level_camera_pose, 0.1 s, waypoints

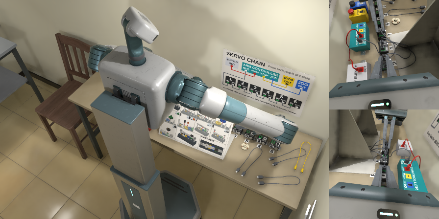R 326 1475 1133, -69 59 42, 53 3 84, 14. L 209 1474 1207, 49 81 -31, -54 1 -84, 14. Base. Camera 1528, -6 75 66, 100 8 0
R582869533431559542553503584014 L552869552549581469446501416014 B500500500

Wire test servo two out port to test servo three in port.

R582869533431559542553502585029 L552869552549582469446501416028 B500499500
